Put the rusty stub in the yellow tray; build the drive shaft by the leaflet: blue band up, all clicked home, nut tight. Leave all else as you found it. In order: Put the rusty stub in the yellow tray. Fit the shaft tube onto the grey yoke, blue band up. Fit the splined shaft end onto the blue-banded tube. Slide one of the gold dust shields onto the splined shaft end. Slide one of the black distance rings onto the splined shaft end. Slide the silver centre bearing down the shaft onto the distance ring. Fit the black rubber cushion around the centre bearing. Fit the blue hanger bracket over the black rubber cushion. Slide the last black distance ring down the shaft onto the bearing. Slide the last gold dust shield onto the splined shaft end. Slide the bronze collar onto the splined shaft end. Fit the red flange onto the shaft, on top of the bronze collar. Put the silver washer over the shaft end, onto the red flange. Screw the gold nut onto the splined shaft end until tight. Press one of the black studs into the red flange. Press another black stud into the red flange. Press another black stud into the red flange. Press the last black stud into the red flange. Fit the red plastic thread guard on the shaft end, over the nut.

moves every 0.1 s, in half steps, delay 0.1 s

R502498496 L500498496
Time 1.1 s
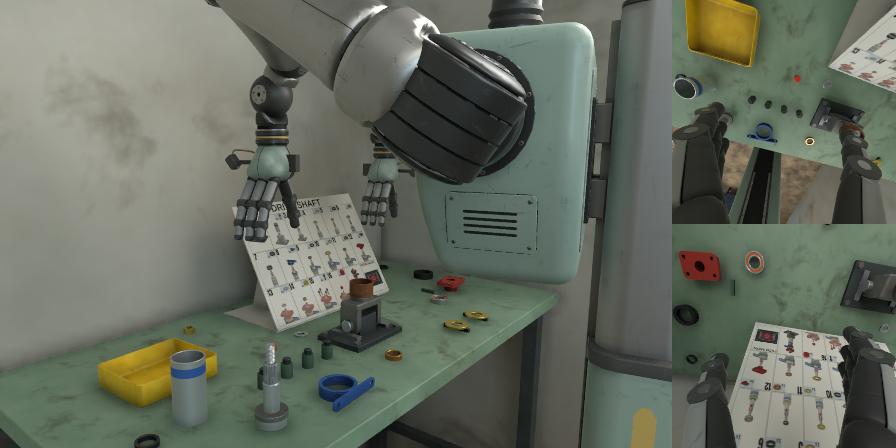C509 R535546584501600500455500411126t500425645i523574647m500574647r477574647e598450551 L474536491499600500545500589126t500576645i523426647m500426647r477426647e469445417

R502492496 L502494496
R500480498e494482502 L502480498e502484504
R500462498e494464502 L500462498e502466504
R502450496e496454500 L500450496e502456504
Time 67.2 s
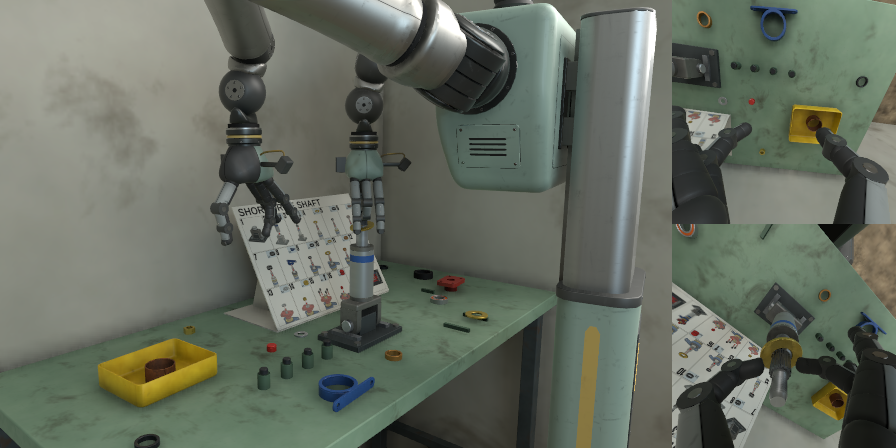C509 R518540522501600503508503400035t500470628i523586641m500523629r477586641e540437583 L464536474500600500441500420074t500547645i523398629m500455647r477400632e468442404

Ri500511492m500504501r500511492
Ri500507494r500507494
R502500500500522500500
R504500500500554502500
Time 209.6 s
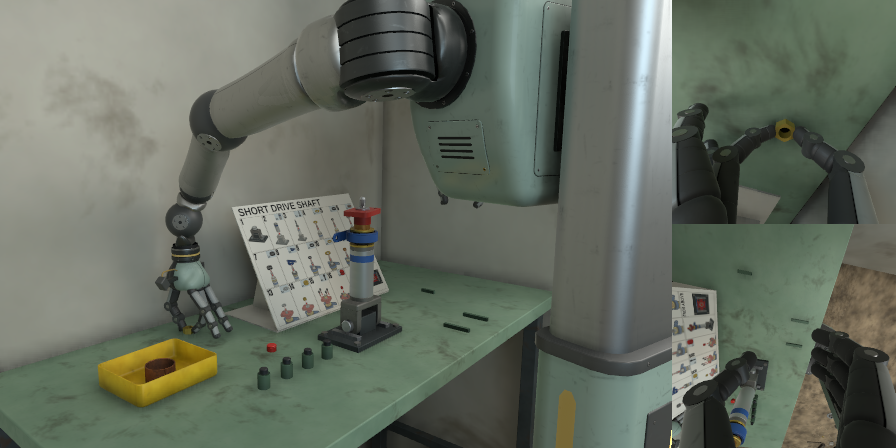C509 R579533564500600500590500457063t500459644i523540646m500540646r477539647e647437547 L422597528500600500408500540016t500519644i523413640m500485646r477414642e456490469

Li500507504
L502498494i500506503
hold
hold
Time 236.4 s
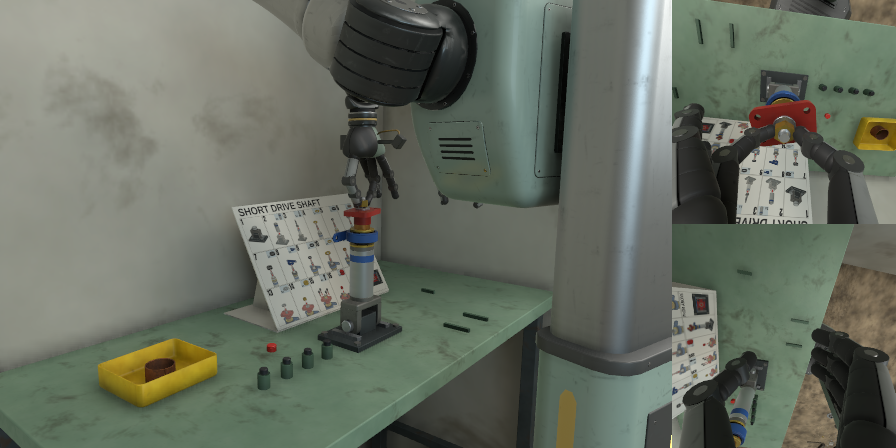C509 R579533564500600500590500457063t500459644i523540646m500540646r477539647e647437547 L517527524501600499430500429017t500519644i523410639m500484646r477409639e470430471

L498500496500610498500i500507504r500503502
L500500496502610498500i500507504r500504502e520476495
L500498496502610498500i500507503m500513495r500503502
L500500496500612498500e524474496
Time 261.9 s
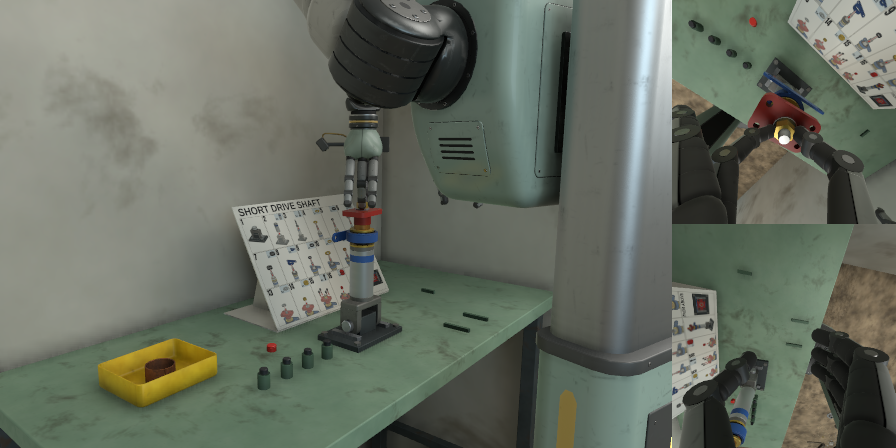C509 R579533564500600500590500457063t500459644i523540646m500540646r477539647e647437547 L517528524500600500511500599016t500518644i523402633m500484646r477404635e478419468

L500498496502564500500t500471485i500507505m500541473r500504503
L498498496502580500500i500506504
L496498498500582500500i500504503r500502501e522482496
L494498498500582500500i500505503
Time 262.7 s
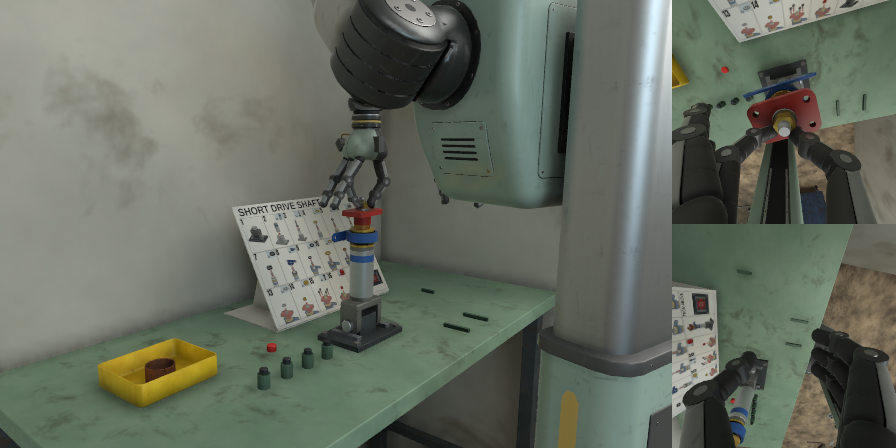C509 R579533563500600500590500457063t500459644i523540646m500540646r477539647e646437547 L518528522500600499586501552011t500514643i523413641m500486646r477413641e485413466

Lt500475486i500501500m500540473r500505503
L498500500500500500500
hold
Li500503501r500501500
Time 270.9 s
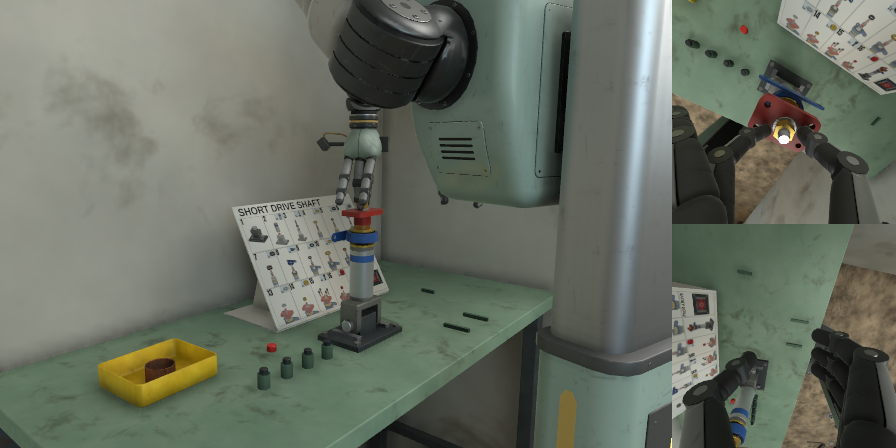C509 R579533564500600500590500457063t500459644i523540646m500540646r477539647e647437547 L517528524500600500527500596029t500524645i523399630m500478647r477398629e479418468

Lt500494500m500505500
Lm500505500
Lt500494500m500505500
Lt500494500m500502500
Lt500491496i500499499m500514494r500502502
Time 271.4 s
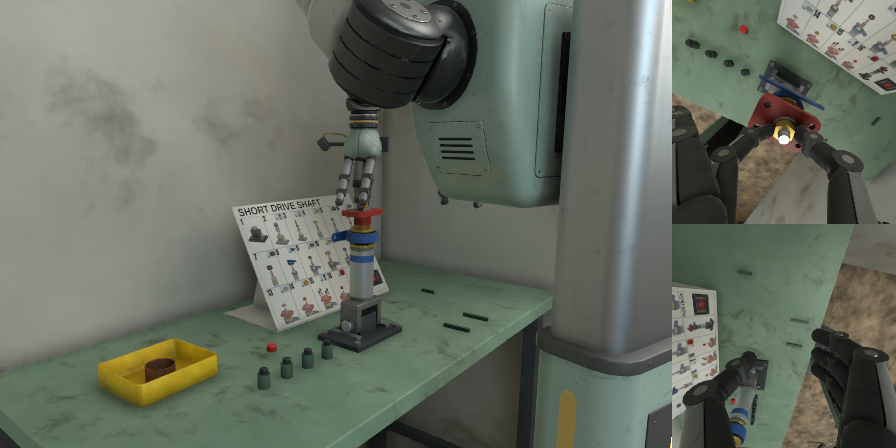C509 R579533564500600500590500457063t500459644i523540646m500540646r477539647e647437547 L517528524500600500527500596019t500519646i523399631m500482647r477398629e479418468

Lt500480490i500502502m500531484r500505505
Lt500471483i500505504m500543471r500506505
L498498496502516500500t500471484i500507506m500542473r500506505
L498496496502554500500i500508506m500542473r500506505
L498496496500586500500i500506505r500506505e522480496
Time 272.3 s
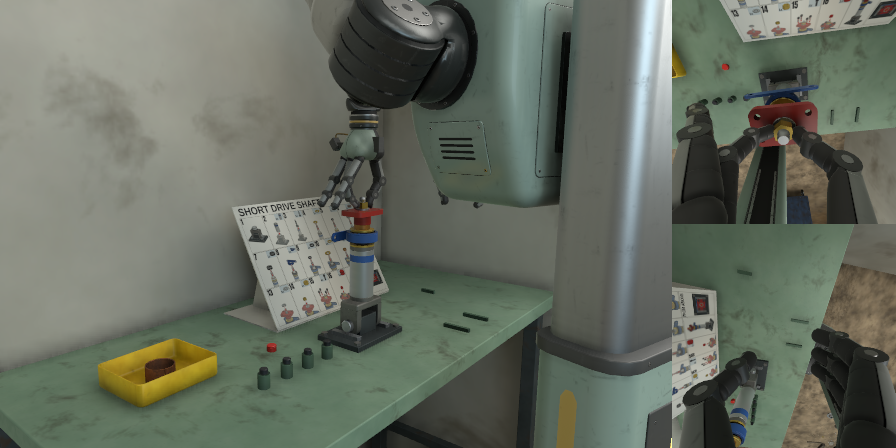C509 R579533564500600500590500457063t500459644i523540646m500540646r477539647e647437547 L517528524500600500582500557017t500518644i523413641m500483646r477410639e483414467

hold
Lr500503502
L500498496500506500500
L500498496500512500500
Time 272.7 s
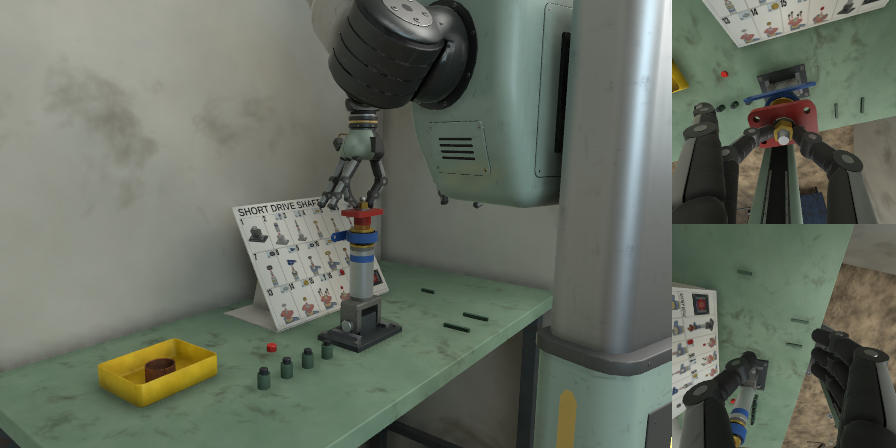C509 R579533564500600500590500457063t500459644i523540646m500540646r477539647e647437547 L517528524500600500585500552016t500518644i523416643m500483646r477413641e484414467

L500498496502516500500
hold
hold
L498498496t500475488m500537479r500499500
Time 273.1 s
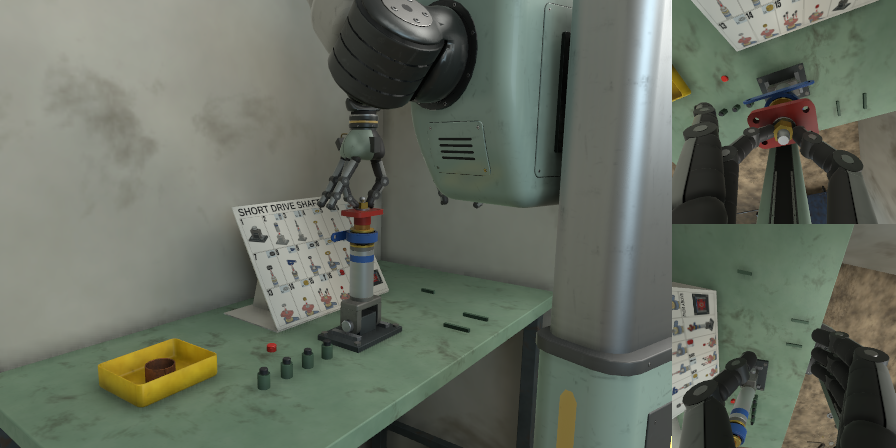C509 R579533564500600500590500457063t500459644i523540646m500540646r477539647e647437547 L517528524499600501589500546017t500518644i523416643m500483646r477414642e484413466

Lt500489496i500498499m500517494
Lt500501500i500499500m500500501
Lm500499500r500501500
hold
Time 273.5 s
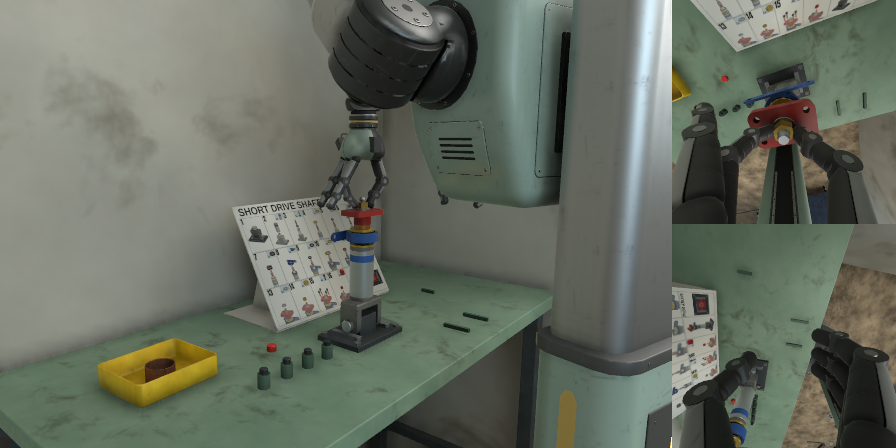C509 R579533564500600500590500457063t500459644i523540646m500540646r477539647e647437547 L517528524500600501589500546018t500519645i523415643m500483646r477414642e484413466

Lt500500499m500500499r500498499
Lt500502500i500497498m500498500r500497498
Lm500498500
L500498496500498500500t500501500i500498499m500499500r500496497
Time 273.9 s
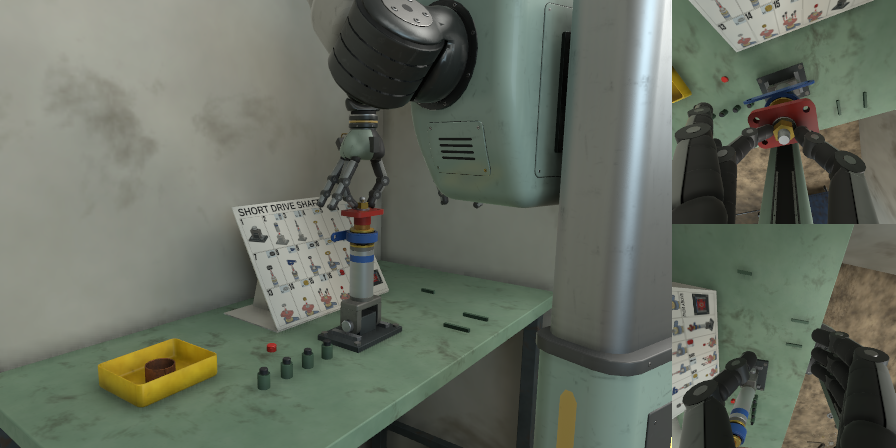C509 R579533564500600500590500457063t500459644i523540646m500540646r477539647e647437547 L517528524500600501589500545022t500521645i523415642m500481646r477417644e484413466

L500498496500474500500t500502500m500498500
L500498498500446500500m500499500r500492495
L500498498500430500500t500501500i500498499e489514507
L498498498500426500500t500501500i500493495m500499500r500486491
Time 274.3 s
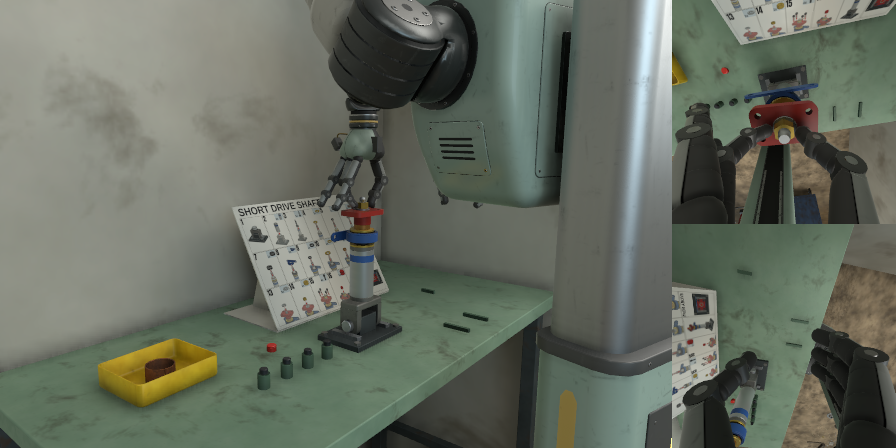C509 R579533564500600500590500457063t500459644i523540646m500540646r477539647e647437547 L517528524500600501578500562026t500523645i523413641m500479646r477417644e483415467

L498498498500452500500i500494496r500491493
Lt500501500i500489492r500487490
L500500496i500493494
L500500496500500500500i500495496
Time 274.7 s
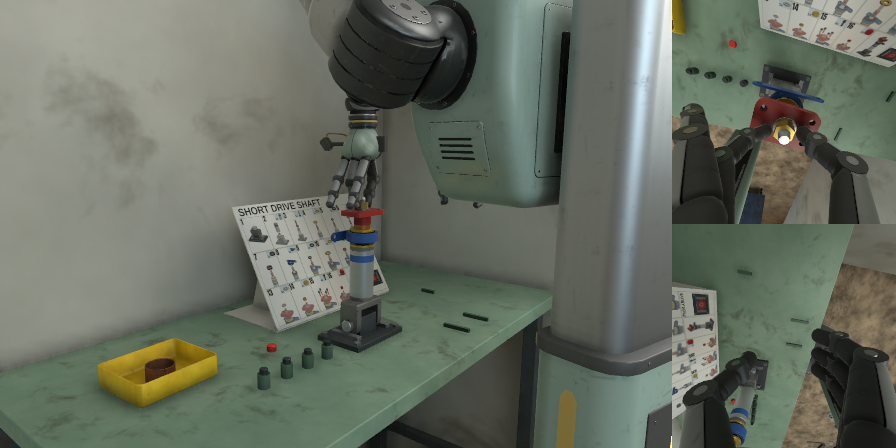C509 R579533564500600500590500457063t500459644i523540646m500540646r477539647e647437547 L517528524500600500551500586028t500524645i523406636m500478646r477405636e481417467

Li500496497
Lt500499500i500492493m500501500r500497497
Lt500496500m500504500
Lt500495500m500505500
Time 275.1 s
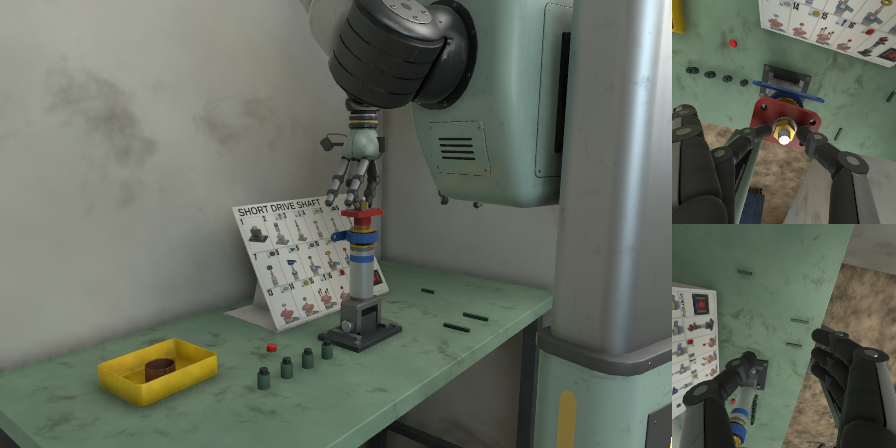C509 R579533564500600500590500457063t500459644i523540646m500540646r477539647e647437547 L517528524500600500551500586028t500524645i523402633m500478646r477399631e480417467

Lt500495500i500498498m500505500
Lt500495500m500505500
Lt500497499m500504499
L500498496t500486494i500504503m500522490r500499499
Lt500476488i500506505m500536479r500502502
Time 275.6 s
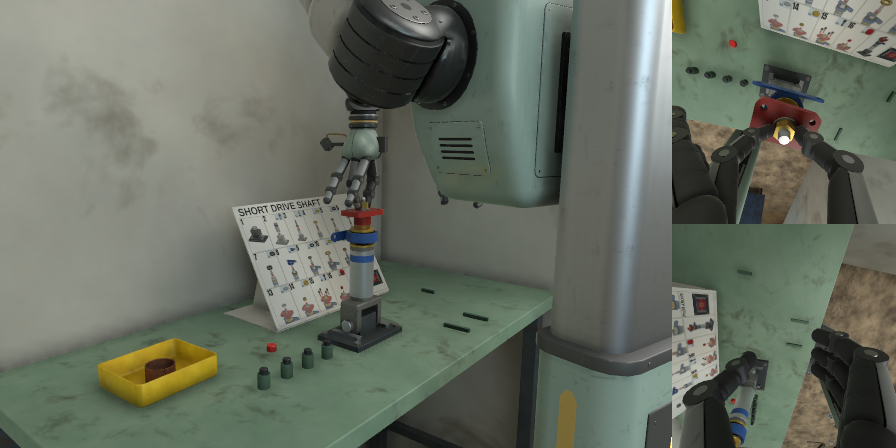C509 R579533564500600500590500457063t500459644i523540646m500540646r477539647e647437547 L517528524500600500551500586020t500520645i523398629m500482647r477400632e480417467

L500498496500502500500t500471484i500506505m500542472r500505504
L500496496500526500500i500506505m500541474r500507505
L500496496502556500500t500471485i500506505m500541474r500507505
L500496496502570500500i500507505r500506504
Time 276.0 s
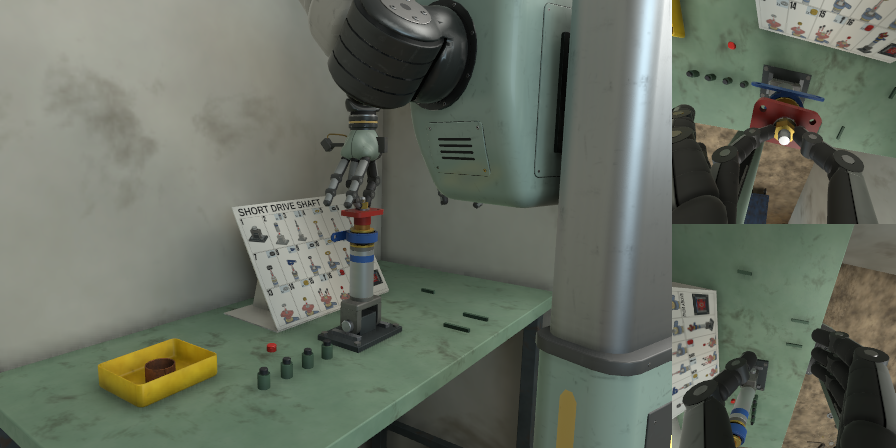C509 R579533564500600500590500457063t500459644i523540646m500540646r477539647e647437547 L517529524500600500558500581016t500518644i523404634m500484646r477405636e481416467

L498496498500572500500i500507504m500541473r500507504e520484497
L496498500500550498500i500507504m500542473r500506504
L498498498502520498500i500507504r500506503
L498498496502506500500i500507504m500542473r500506503
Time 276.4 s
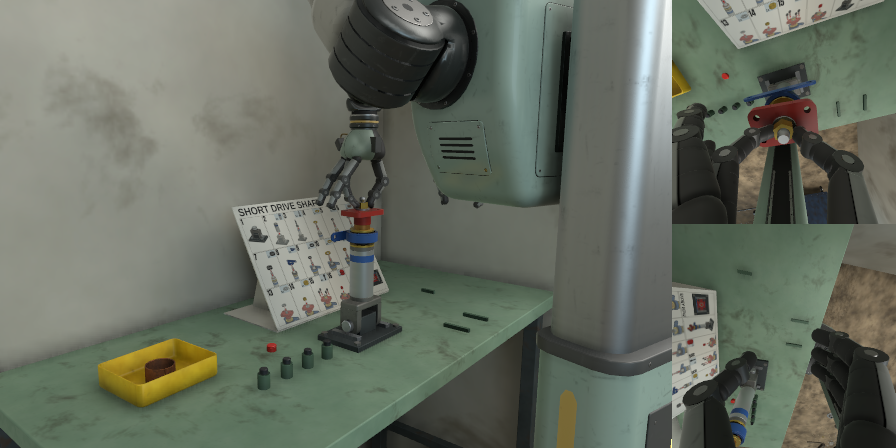C509 R579533564500600500590500457063t500459644i523540646m500540646r477539647e647437547 L517528524500600500589500546016t500518644i523413640m500484646r477414641e484413466

Li500507504r500503502
Li500506503r500504502
L498498498500512498500
L498498498500526498500i500503501r500501500
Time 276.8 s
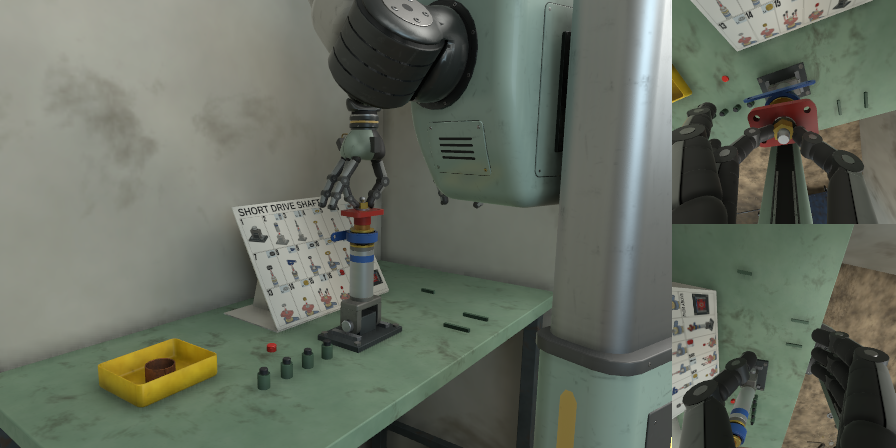C509 R579533564500600500590500457063t500459644i523540646m500540646r477539647e647437547 L517528524499600500589501545016t500518644i523420644m500484646r477418644e485413467

L498498498502522500500r500501500
Lt500472485r500502500
hold
L498498496500504498500
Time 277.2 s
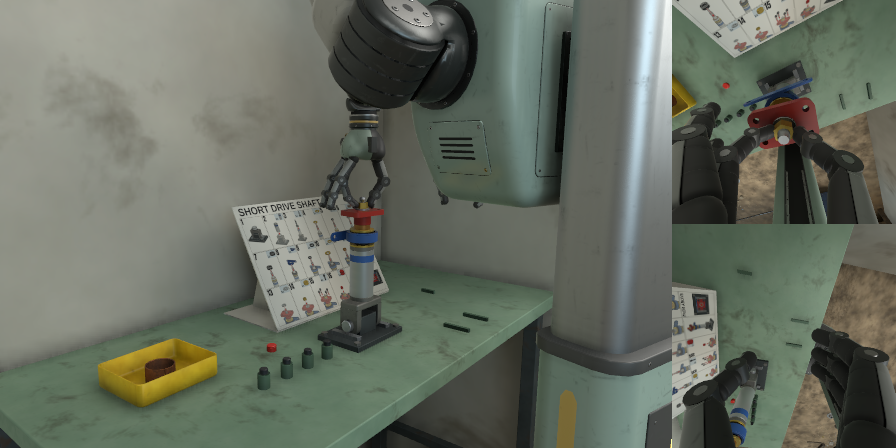C509 R579533564500600500590500457063t500459644i523540646m500540646r477539647e647437547 L517528524499600500593501535016t500518644i523422645m500484646r477421644e485413466

hold
hold
L500498496500516500500
L500498496500526500500
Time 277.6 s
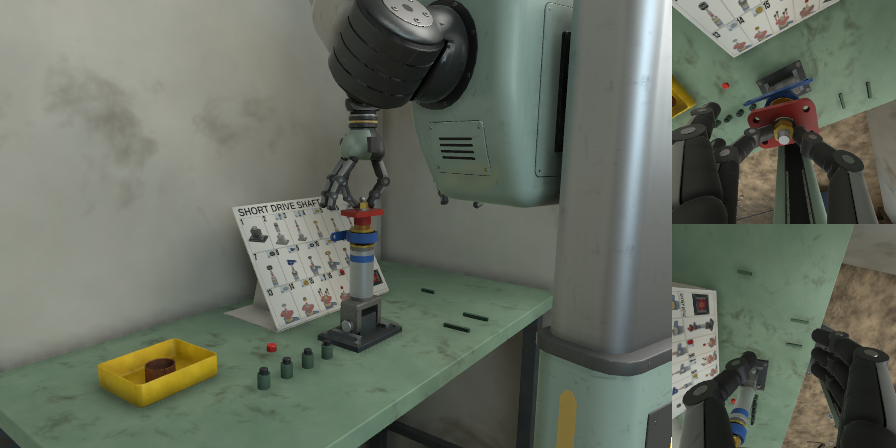C509 R579533564500600500590500457063t500459644i523540646m500540646r477539647e647437547 L517528524500600500594500534016t500518644i523422645m500484646r477422645e485413466

L500498496502520500500
hold
L498498498
hold
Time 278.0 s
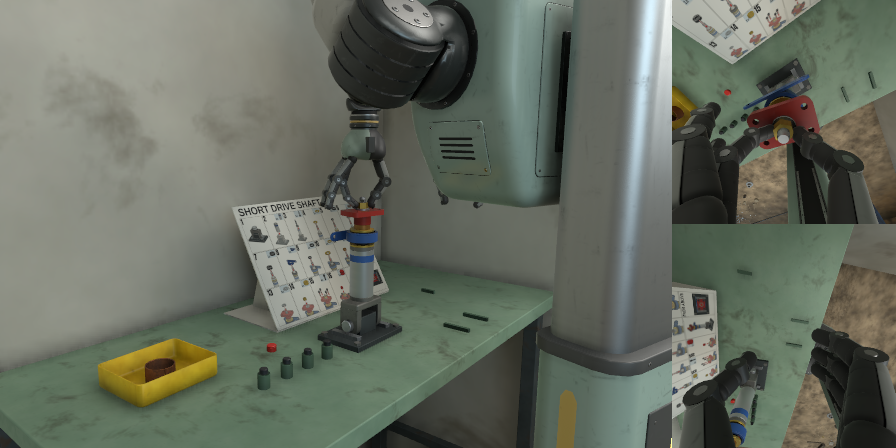C509 R579533564500600500590500457063t500459644i523540646m500540646r477539647e647437547 L517528524499600501597501524017t500518644i523422645m500483646r477422645e486412466

Lt500478490m500534482
Lt500492497m500513495
Lt500501500m500500501
Lm500499500
hold
Lt500500499m500500499
Lt500502500i500497499m500498500r500497499
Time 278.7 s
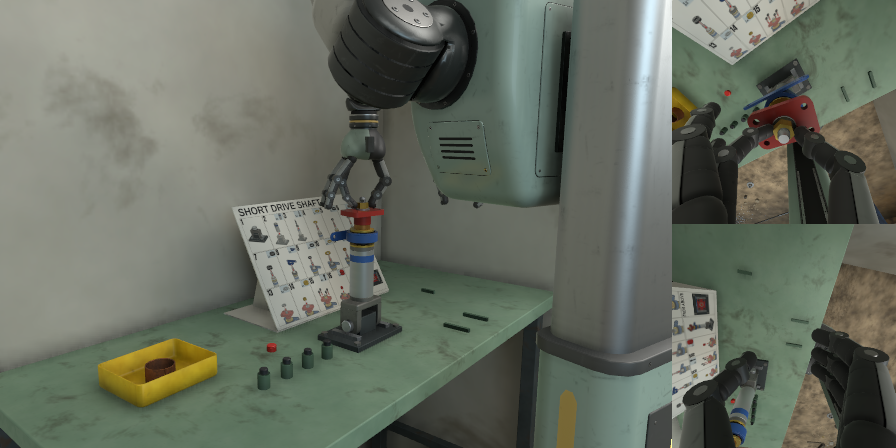C509 R579533564500600500590500457063t500459644i523540646m500540646r477539647e647437547 L517528524499600501597500523022t500521644i523422645m500481647r477422645e486412466

Lm500498500
L498498496500494500500
L500498496500468500500t500502500m500498500
L500498496500440500500t500501500e490512505
L500498498500426500500i500494496r500493496
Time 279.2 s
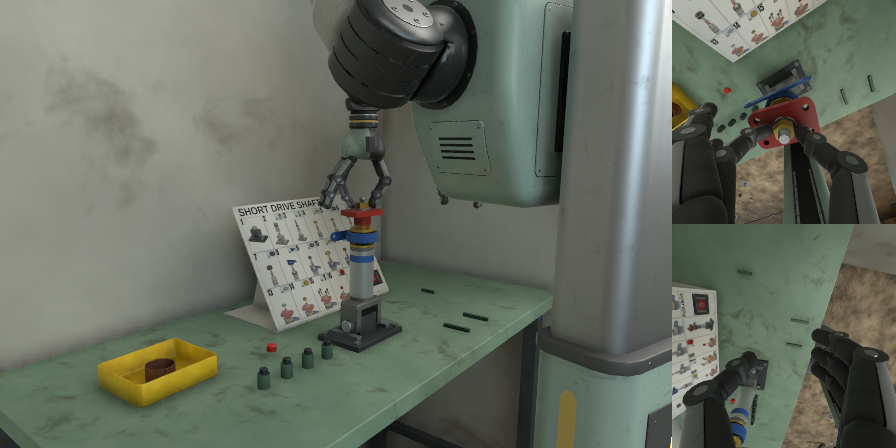C509 R579533564500600500590500457063t500459644i523540646m500540646r477539647e647437547 L517528524499600501595500533026t500522644i523419644m500479647r477420644e485413466

L498498498500428500500i500487492r500487492
L500498498500454500500i500485491r500484490
L500500496t500501501i500485490r500486490
Li500490493r500489492
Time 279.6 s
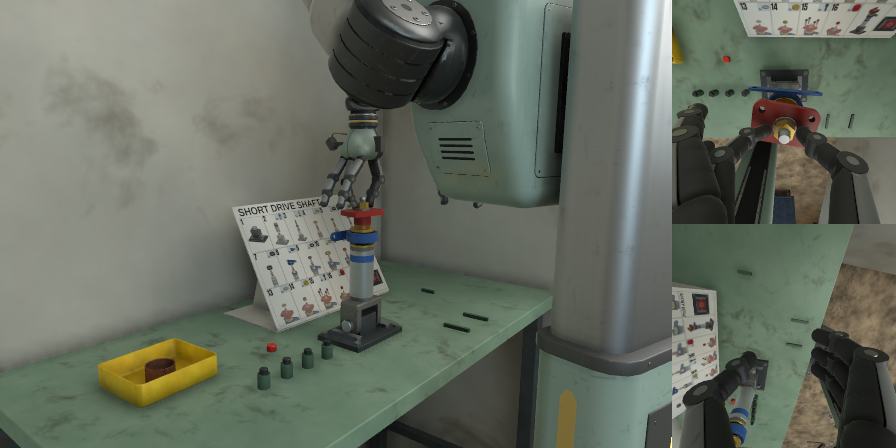C509 R579533564500600500590500457063t500459644i523540646m500540646r477539647e647437547 L517528524500600500569500573027t500523644i523407637m500478647r477407636e482415467

Li500493494r500494496
Lt500498500m500502500r500496497
Lt500495500i500498498m500505500
Lt500494500
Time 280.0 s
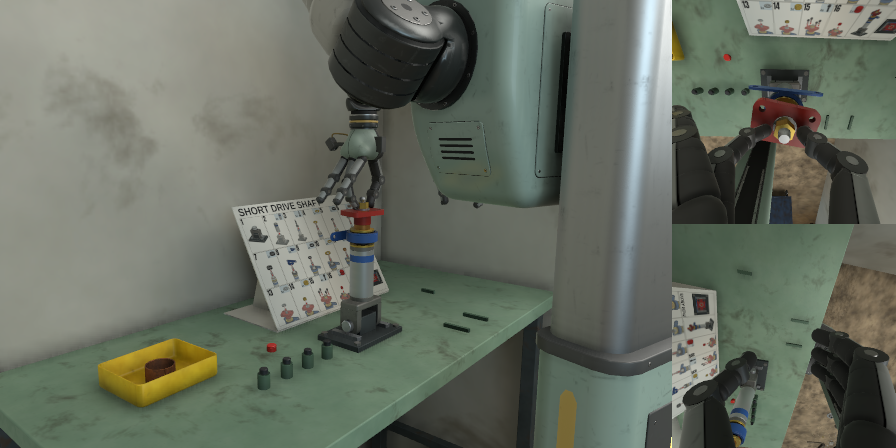C509 R579533564500600500590500457063t500459644i523540646m500540646r477539647e647437547 L517528524500600500569500572028t500524645i523400631m500478647r477398630e482415467

Lt500494500m500505500
Lt500497500m500506500
Lt500494498i500498498m500509497
Lt500483493i500501500m500526488r500499499
Lt500472486i500504503m500539476r500502502
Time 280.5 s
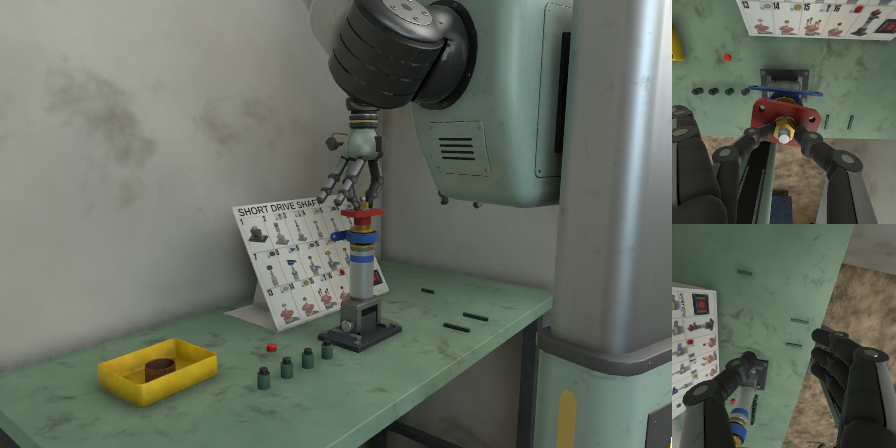C509 R579533564500600500590500457063t500459644i523540646m500540646r477539647e647437547 L517528524499600500569500572019t500519646i523400631m500483647r477401632e482415467

L498498498500504500500t500469483i500506504m500542472r500505504
L498498498500530500500t500469483i500505504m500543472r500506505
L498496496502560500500i500503502r500506504
L498496496502572498500i500501501r500505504e520484495
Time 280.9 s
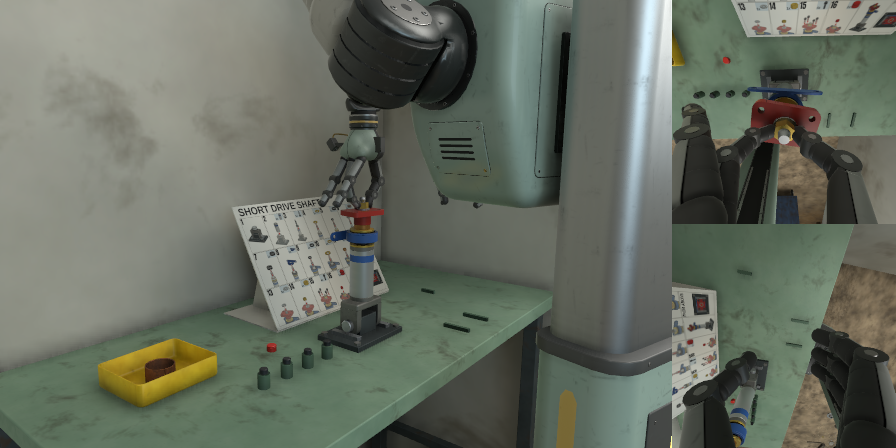C509 R579533564500600500590500457063t500459644i523540646m500540646r477539647e647437547 L517528524499600500576500565015t500517644i523409639m500484646r477405636e483415467

L498498498500570498500
L498498496500546500500i500502501
hold
hold
